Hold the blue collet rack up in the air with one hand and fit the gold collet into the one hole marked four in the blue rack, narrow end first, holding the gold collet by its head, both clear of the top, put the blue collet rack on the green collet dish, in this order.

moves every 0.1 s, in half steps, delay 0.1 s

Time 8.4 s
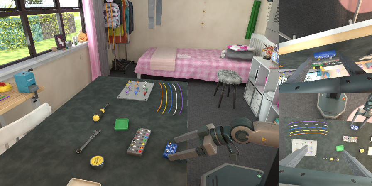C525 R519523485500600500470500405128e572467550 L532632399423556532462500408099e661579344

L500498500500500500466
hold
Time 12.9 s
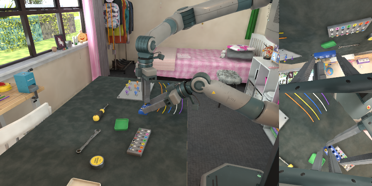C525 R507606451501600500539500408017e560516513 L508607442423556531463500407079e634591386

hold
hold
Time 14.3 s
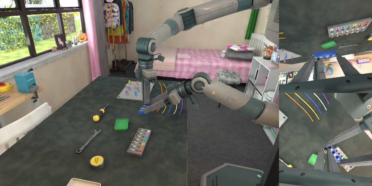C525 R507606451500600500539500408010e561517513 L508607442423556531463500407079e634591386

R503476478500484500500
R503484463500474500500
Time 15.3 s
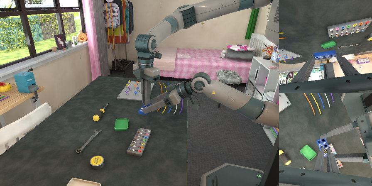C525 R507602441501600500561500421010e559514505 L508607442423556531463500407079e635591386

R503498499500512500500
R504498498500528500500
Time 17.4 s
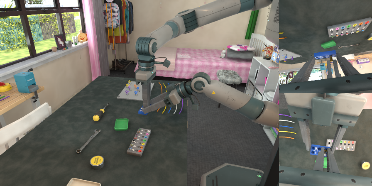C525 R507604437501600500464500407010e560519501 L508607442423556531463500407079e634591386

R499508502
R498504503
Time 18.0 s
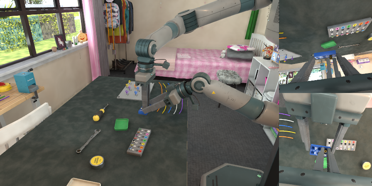C525 R507606437500600499464499407010e560519501 L508607442423556531463500407079e634591386

R504506501
R504508501
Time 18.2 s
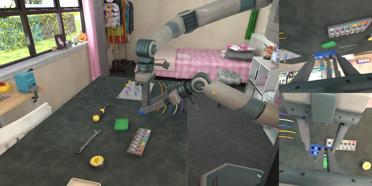C525 R507607437500600499463499407010e560519501 L508607442423556531463500407079e634591386

R504508501500500500500
hold
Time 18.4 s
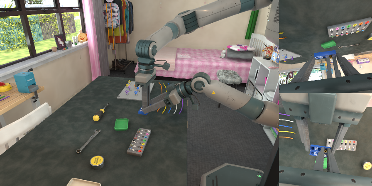C525 R507607437500600500463500407010e560520500 L508607442423556531463500407079e634591386

hold
L502498501499500502500
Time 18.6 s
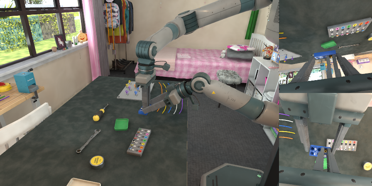C525 R507608437500600500463500407010e560520500 L508607442423556531463500407079e634591386

hold
hold
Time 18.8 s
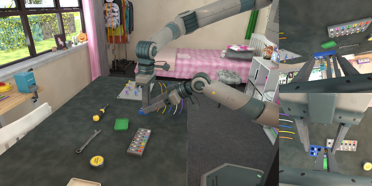C525 R507608437500600500463500407010e560520500 L508607442423556531463500407079e634591386

hold
R502498501500500500510
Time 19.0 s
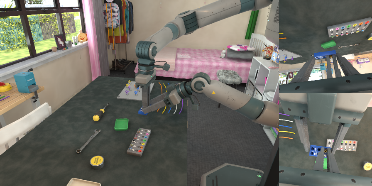C525 R507608437500600500463500407010e560520500 L508607442423556531463500407079e635591386

R502498501500500500504
hold
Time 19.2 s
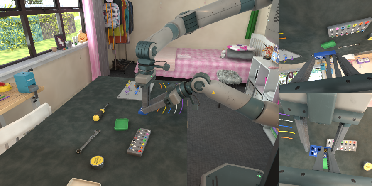C525 R507608437500600500463500407018e560520500 L508607442423556530463500407079e635591386

hold
R503492499
R503482499
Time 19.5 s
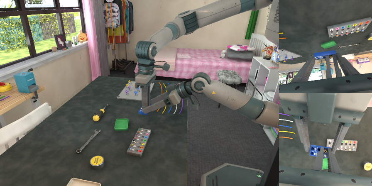C525 R507608437500600500463500407014e560520500 L508607442423556531463500407079e635591386

R501468503
R498452511
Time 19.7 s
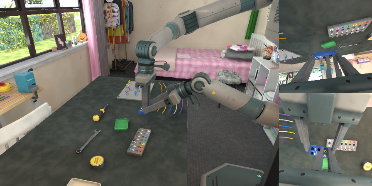C525 R507607437500600500463500407014e560520500 L508607442423556531463500407079e635591386

R489442526
R478438550
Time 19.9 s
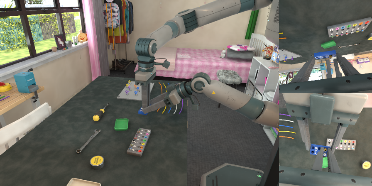C525 R507604437500600500463500407014e560518501 L508607442423556531463500407079e635591386

R465442575
R454448599e497462554
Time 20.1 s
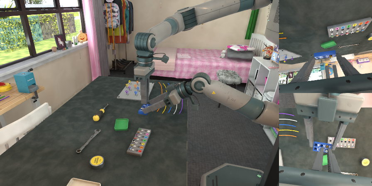C525 R505599440500600500463500407014e559516504 L508607442423556531463500407079e635591386

R446452613e499462555
R442456620e501464552
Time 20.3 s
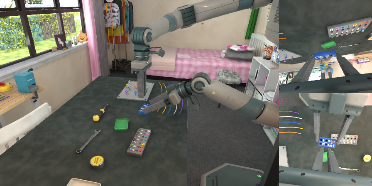C525 R501595447500600500463500407014e559513509 L508607442423556531463500407079e635591386

R442456620
R442458620
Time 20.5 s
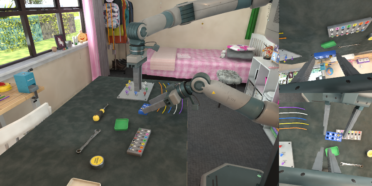C525 R496591457500600500463500407014e559509514 L508607442423556531463500407079e635591386

R444460612
R454464599
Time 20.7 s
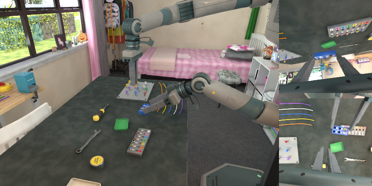C525 R491588467500600500463500407014e559507517 L508607442423556531463500407079e635591386

R466472574
R480482542
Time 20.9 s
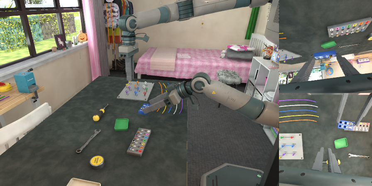C525 R487585476501600499463500407014e559505519 L508607442423556531463500407079e635591386

R493492517
hold
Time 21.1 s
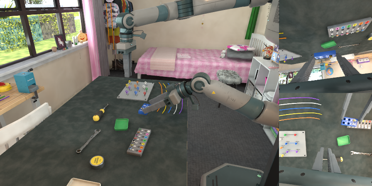C525 R484583481500600499463500407014e559504520 L508607442423556531463499407079e635591386

hold
hold
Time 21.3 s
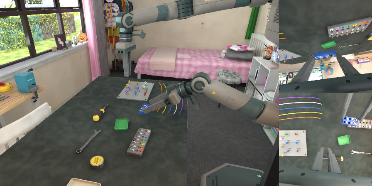C525 R484583481500600500463500407014e559504520 L508607442423556531463500407079e635591386

Le491502492
Le479504471
L501496498e467504448
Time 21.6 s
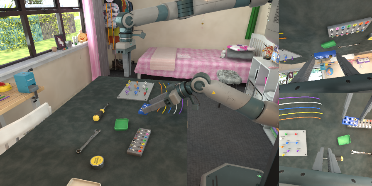C525 R484583481500600500463500407014e559504520 L508607442423556531463500407079e635591386

Le457504436
Le453502431
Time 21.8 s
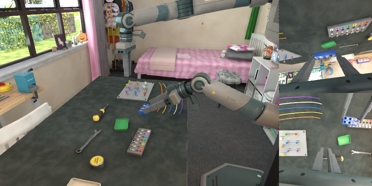C525 R484583482500600500463500407014e559504520 L508607442423556530463499407079e633591383

L494500501502498501500e453500445
L478504504502492501500e459500489
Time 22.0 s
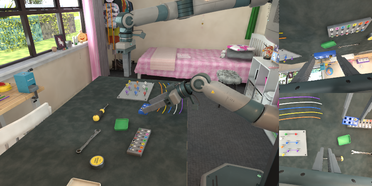C525 R484583481500600500463500407014e559504520 L508607442423556530463499407079e629591377

L455510508500484500500e464500541
L432516514500474500500e465500590
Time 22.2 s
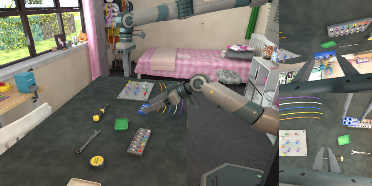C525 R484583481500600500463500407014e559504520 L507608442422556530464500407079e626591374

L417522518500466500500e456494610
L409526520500462500500e443490614
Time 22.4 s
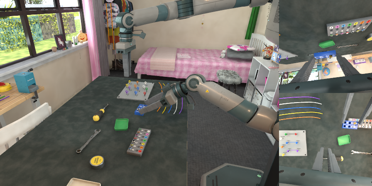C525 R484583481500600500463500407014e559504520 L501609443421556525470500405079e623592380

L410530518499462502500e440482612
L417536515499466502500e433482590
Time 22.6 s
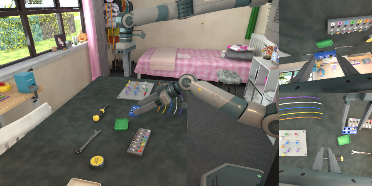C525 R484583481500600500463500407014e559504520 L494611445419556516480500402079e619591389

L429538514500472500500e429482561
L443540512500480500500e438484540
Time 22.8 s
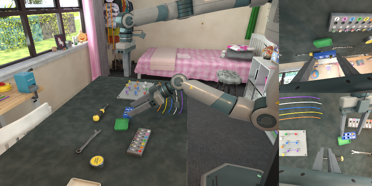C525 R484583481500600500463500407014e559504520 L486614446417556508491500400079e615589397

L460534509500486500500e454486529
L478522504
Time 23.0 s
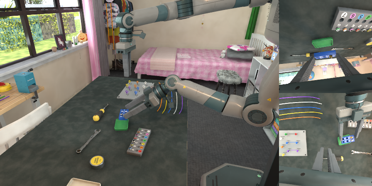C525 R484583481500600500463500407014e559504520 L481618447417556502497500400079e609588401

hold
hold
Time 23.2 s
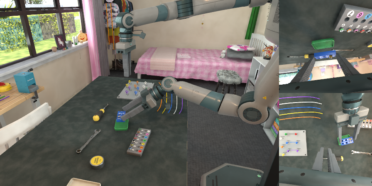C525 R484583481500600500463500407014e559504521 L478620448417556499500500400079e607587403

hold
L500512500
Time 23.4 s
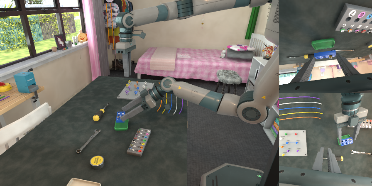C525 R484583481500600500463500407014e559504521 L478621448417556499501500400079e606587403

L500526500502502501500
L502536501
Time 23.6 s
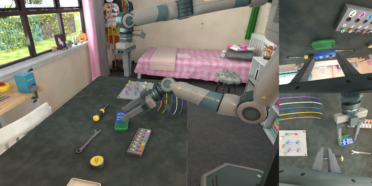C525 R484583481500600500463500407014e559504521 L478622448417556499501500400079e606587403

L503540499
L503534499
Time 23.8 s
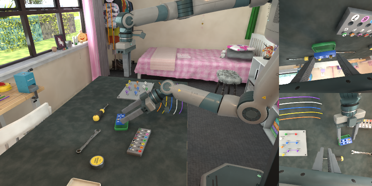C525 R484583481500600500463500407014e559504520 L477625448417555500500500400079e606587403

L502530501
L502522501
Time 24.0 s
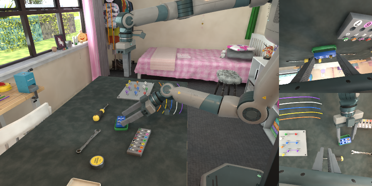C525 R484583481500600500463500407014e559504520 L477628448417555500500501400079e606587402

L502516501
L503510499
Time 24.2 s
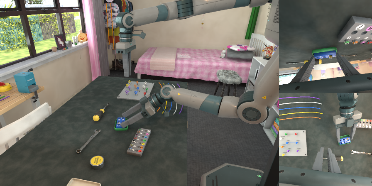C525 R484583481500600500463500407014e559504520 L477630448417555500500500400079e606587403

L503504499
hold
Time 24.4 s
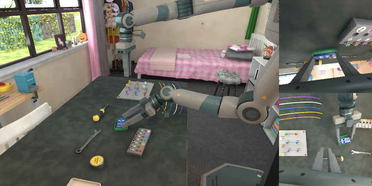C525 R484583481500600500463500407014e559504520 L477631448417555500500500400079e606587403

hold
L503500499500500500510
L503500499500500500507
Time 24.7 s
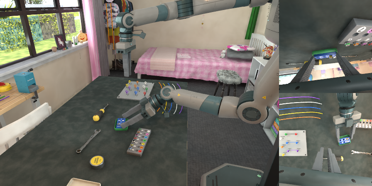C525 R484583481500600500463500407014e559504520 L477631448416555500500500400079e606587403

hold
hold
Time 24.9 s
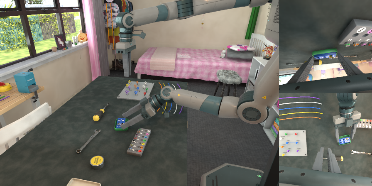C525 R484583481500600500463500407014e559504520 L477631448416555500500500400086e606587403

L501498498500500500505
hold
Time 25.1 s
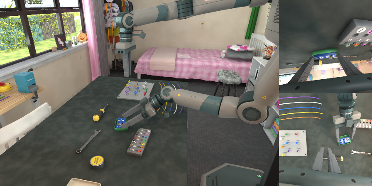C525 R484583481500600500463500407014e559504520 L478631448416555500500500400086e606587403

hold
hold
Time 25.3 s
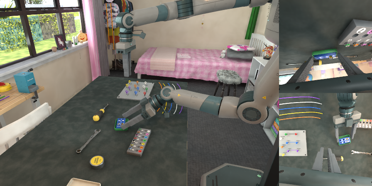C525 R484583481500600500463500407014e559504520 L478632448417555500500500400091e606587403

L502488501
L503476499
L509456501500500500505
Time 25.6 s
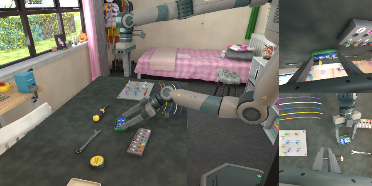C525 R484583481500600500463500407014e559504520 L477631448417555500500500400091e606587403

L520436499
L530414502500500500513e518504495
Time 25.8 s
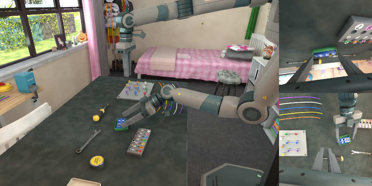C525 R484583481500600500463500407014e559504520 L478629448417555500500500400091e607587403

L542398500e520504492
L546396500500500500505e516506487
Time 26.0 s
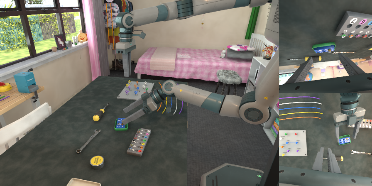C525 R484583481500600500463500407014e559504520 L480622448417555500500500400104e609588402

L544404499e513504492
L533428498
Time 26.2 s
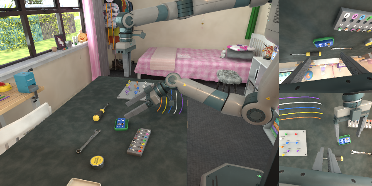C525 R484583481500600500463500407014e559504520 L484614448417555501500500400109e611588401

L520456499
hold
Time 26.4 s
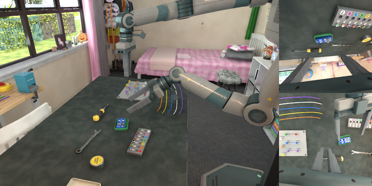C525 R484583481500600500463500407014e559504520 L487607448417555501499500400109e612589401

hold
hold
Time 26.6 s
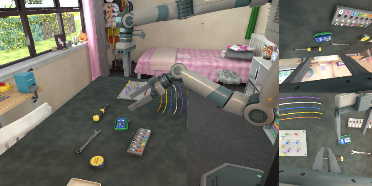C525 R484583481500600500463500407014e559504520 L488605448417555500500500400109e612589401

hold
hold
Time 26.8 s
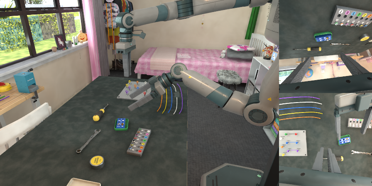C525 R484583481500600500463500407014e559504520 L488604448417555500500500400109e612589401

hold
hold
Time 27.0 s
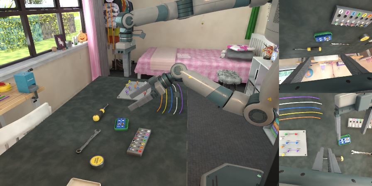C525 R484583481500600500463500407014e559504520 L488604448417555500500500400109e612589401

hold
hold
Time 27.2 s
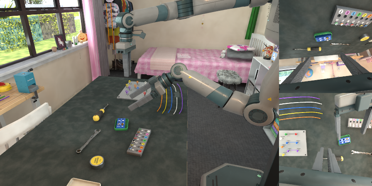C525 R484583481500600500463500407014e559504520 L488604448417555500500500400109e612589401

hold
hold
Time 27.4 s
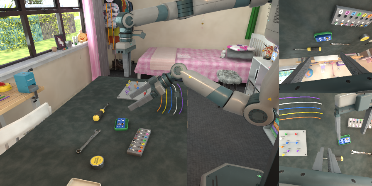C525 R484583481500600500463500407014e559504520 L488604448417555500500500400109e612589401

done
